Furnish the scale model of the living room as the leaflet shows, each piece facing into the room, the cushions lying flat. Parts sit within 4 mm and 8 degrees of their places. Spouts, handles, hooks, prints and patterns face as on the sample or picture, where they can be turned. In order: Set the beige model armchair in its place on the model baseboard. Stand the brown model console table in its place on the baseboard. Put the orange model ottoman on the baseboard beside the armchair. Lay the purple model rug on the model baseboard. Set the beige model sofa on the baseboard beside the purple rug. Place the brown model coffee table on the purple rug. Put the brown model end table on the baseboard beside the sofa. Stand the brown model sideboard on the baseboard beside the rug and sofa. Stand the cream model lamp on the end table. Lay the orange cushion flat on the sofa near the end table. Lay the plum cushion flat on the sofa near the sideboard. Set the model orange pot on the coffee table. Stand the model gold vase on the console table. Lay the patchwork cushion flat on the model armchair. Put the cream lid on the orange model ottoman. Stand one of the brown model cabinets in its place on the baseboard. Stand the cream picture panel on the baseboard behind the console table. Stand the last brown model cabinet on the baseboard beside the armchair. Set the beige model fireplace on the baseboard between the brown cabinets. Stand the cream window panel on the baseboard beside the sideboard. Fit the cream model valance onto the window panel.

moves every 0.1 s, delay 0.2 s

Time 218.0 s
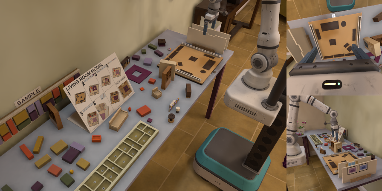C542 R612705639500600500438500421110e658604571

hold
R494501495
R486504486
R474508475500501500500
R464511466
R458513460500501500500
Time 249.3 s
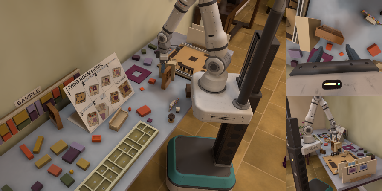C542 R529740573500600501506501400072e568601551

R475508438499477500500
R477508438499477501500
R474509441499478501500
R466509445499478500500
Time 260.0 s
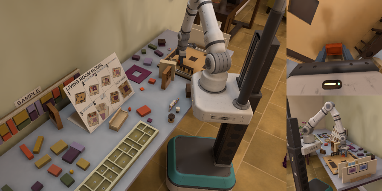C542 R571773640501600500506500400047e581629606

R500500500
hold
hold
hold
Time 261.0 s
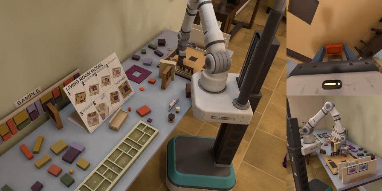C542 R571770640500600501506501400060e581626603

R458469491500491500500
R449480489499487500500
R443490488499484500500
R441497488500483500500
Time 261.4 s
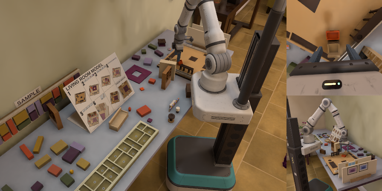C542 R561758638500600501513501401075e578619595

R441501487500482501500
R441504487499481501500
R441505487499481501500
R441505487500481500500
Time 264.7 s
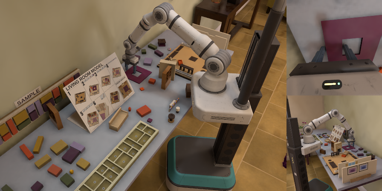C542 R479778620500600500582500443052e529649584

hold
R500499500500500500496
hold
hold
R500500500
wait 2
R501488501
R503476503
R510463511500503500500
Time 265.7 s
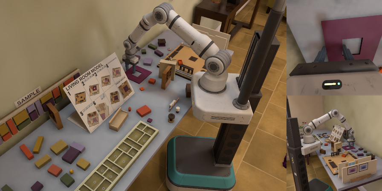C542 R479777620500600500582500443050e529649584

R520460520499506500500
R530465531499510500500
R537475538500513499500
R539485541500515499500
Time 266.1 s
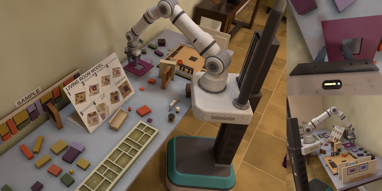C542 R484763626499600500579500439050e535641584

R537491540500515499500
R532495534500513500500
R527497527500511500500
R528499527500512500500
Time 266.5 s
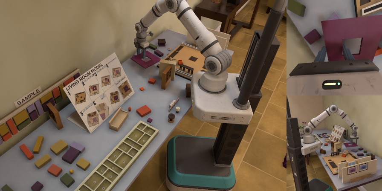C542 R499757642500600500565500424050e545636591

R533499530500515499500
R542499534500518499500
R548498535500520500500
R552498533500521500500
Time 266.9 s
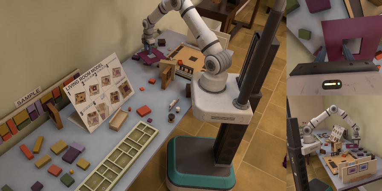C542 R512757654500600499549500413050e552636598

R555498529501521500500
R557498523501521499500
R559498519500522499500
R560499513499522499500
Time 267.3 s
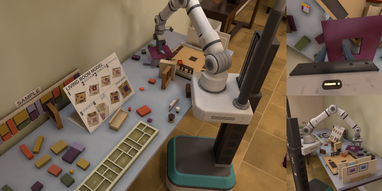C542 R534756667499600500521500402050e564636605

R561499509500522500500
R562498503500521500500
R562498500500520500500
R562500497499519499500
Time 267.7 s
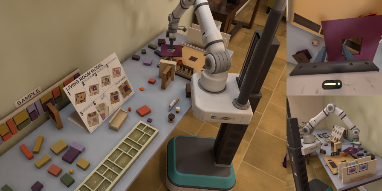C542 R562756672499600500486500401050e580632608

R562502496500519499500
R562506494500518499500
R560511494500516500500
R552519496500514500500
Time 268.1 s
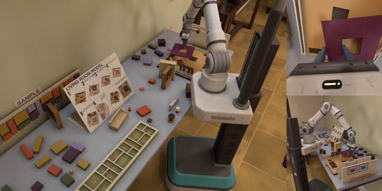C542 R584757671500600500463500407050e591630609

R542527497500512500500
R527528497499508499500
R513524499500505500500
R503513500500502500500
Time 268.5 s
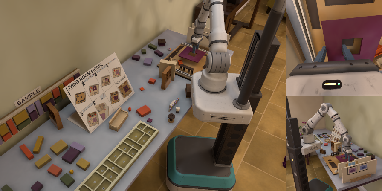C542 R604765669500600500446500416050e603633612

hold
R500499500
hold
hold
R500501499
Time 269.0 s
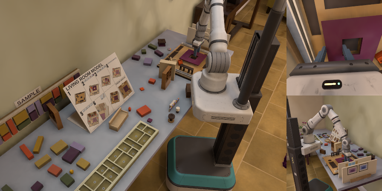C542 R606770669500600500444500417050e605637615

R501504499
R501506499
R500507500
hold
R500502500
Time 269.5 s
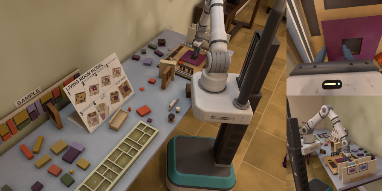C542 R606772669500600500444500417050e605638615

hold
hold
R500500500500501500513
hold
R500500500500500500500
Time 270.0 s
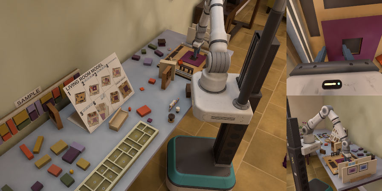C542 R606773669500600500444500417050e605639616

hold
R500500500
hold
hold
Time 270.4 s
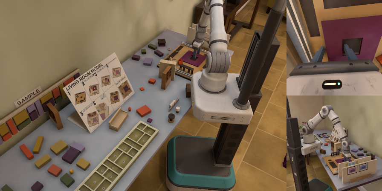C542 R606773669500600500443500418063e605639616

hold
R500488500
R499474499500500500516
R498458498
R495449494
R489444488500497500500
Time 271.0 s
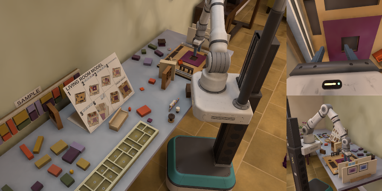C542 R606766669500600500443500418063e605635614

R483445480500494500500
R476452470500491500500
R470462463499490500500
R465475457499489500500
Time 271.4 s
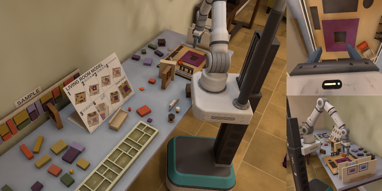C542 R600742661500600501450501414079e601616596

R462486453499488500500
R461495451500488500500
R460500451500487500500
R460503451499487501500
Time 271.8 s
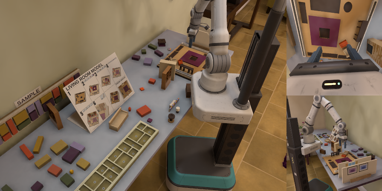C542 R587735644500600501463501407079e596608585

R460503451499486501500
R460503451499486500500
R460503451500485500500
R460503451500485501500
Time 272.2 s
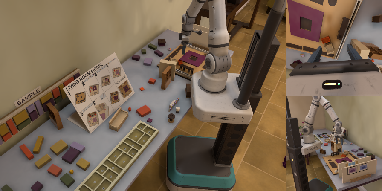C542 R568736622500600500483500401079e587602571

R460503451499484501500
R460503451499484500500
R459504451499484500500
R458503452500484501500
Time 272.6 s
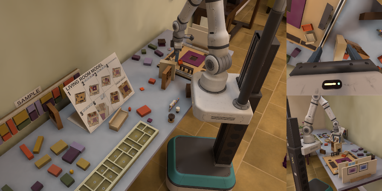C542 R554737604500600500503500400079e582600564

R457503453500484501500
R459503452499484501500
R460504451499484500500
R460503450499484500500
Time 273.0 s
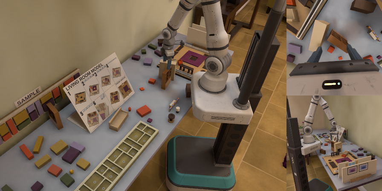C542 R535739582500600501528501404079e572600554

R460503450499484501500
R459504451499484501500
R459504451499484501500
R458503451500484500500
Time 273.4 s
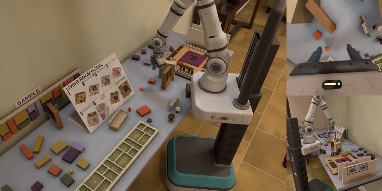C542 R522740564500600500546500411079e566601548

R458503451500485500500
R458504451499485501500
R458504451499486501500
R458504451499486500500
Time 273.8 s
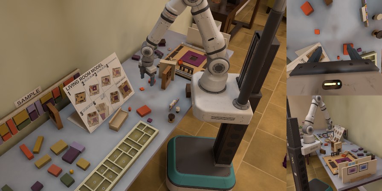C542 R505741544500600501565500424079e556604538

R458504450499486500500
R458505451499487500500
R459506451499488501500
R460511452500489501500
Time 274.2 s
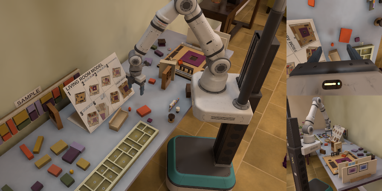C542 R487743521501600500580500440079e544611526

R461516453500489500500
R465524459499490500500
R472530467499492501500
R483530480499494501500
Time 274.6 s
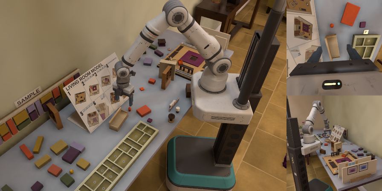C542 R471749502501600500588500453079e532622516

R492525490
R497515497
R499505500500500500500
R500500500
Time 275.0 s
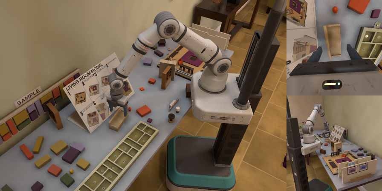C542 R466759496500600500591500458079e525631512

hold
hold
R500503501500499500500
R500508501
R500516501
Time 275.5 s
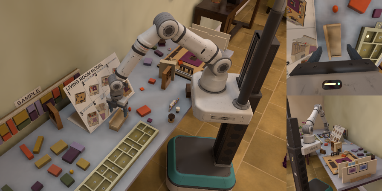C542 R466759496500600500591500458079e525631512

R500522500
R500524500
R500522500
R501518500500500501500
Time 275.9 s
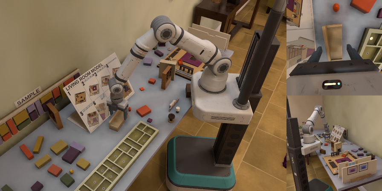C542 R466768496501600500591500459079e522636511

R501514500
R500508500
hold
hold
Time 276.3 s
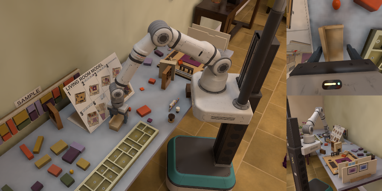C542 R466774496500600500591500459079e519640510

R501499500500500500472
hold
hold
R500500500
hold
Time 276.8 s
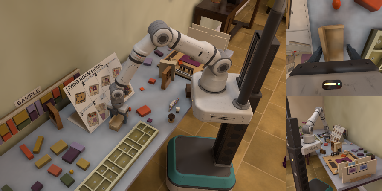C542 R466774496500600500591500459068e519640510

hold
hold
hold
R500488500
R501474501
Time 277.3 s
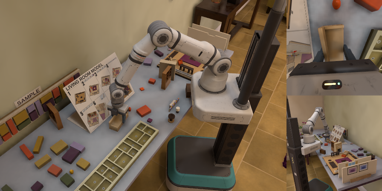C542 R466774496500600500591500459055e519640510

R503457503
R506447506500501500500
R512441511500506500500
R519443517500511500500
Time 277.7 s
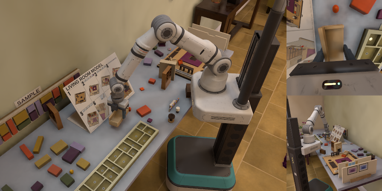C542 R467762497500600500591500459055e523634512

R528450525500515500500
R535459531500518499500
R541471536500520499500
R545481540500521500500
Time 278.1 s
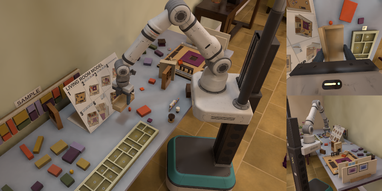C542 R476740505499600500583501444055e538617518

R547491542501522500500
R548496543501523499500
R548499542500524499500
R548499543500525499500
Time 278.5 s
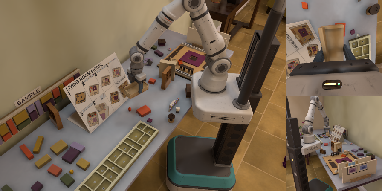C542 R497733524499600500559500419055e556604528

R548499543500526500500
R546499544501526500500
R537500549501527499500
R527499556501528499500
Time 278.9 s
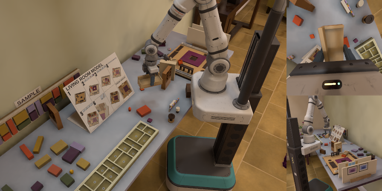C542 R514733539499600499531500405055e566599534

R521500560500529499500
R522500560501529500500
R527499558501529500500
R531499557501529500500
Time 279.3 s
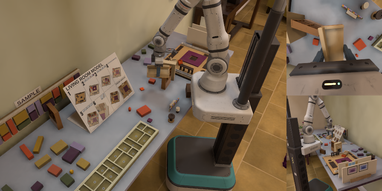C542 R526733564500600499487499401055e574597544

R535499555501529499500
R538500552501529499500
R543499548501530500500
R547499545501530500500
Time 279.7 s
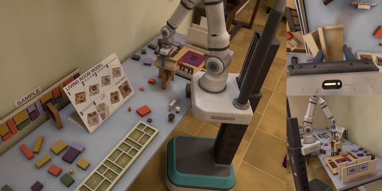C542 R541733586500600500448500415055e579597552

R550499541501529499500
R552500537500529499500
R555500532500529499500
R559499528500528499500
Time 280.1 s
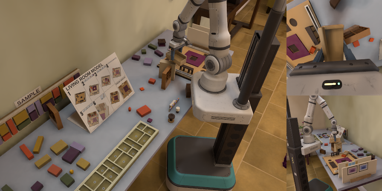C542 R560733603500600500418499443055e587597558

R561499523501528499500
R561499520501527499500
R561500517500526499500
R560500519500526499500
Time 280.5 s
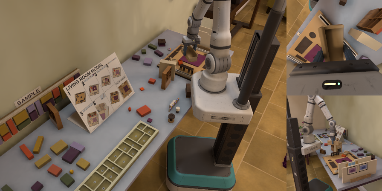C542 R585733612499600500402499480055e596597561

R556503527500525499500
R551508537500524499500
R547517541500523499500
R543527540500522499500
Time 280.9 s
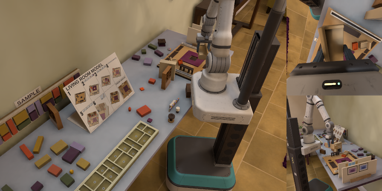C542 R605733620499600500401500511055e602598565

R536539533501521499500
R529548527501519499500
R520553519500517500500
R512552512500514500500
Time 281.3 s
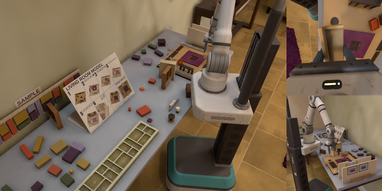C542 R621746635500600500409500541055e611607583

R506543506501509500500
R502531503501505499500
R500516501
hold
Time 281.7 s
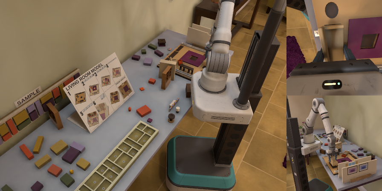C542 R626765639500600500417500556055e618621600

R500500500
hold
R500500500
R500501500
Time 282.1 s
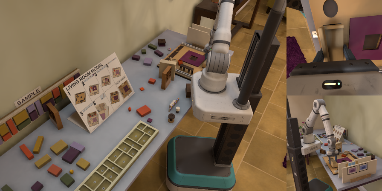C542 R626768639500600500418500557055e618624603

R500503499500499501500
R500504500
R500505500
R500505500
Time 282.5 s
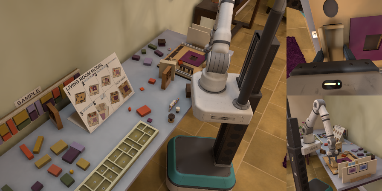C542 R626769639500600500417500556055e618625603

R500505499
R500504500
hold
hold
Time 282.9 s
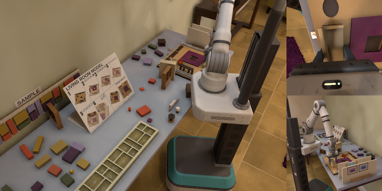C542 R626771639500600500417500556055e619626605

R500500500500500500512
hold
hold
hold
R500500500
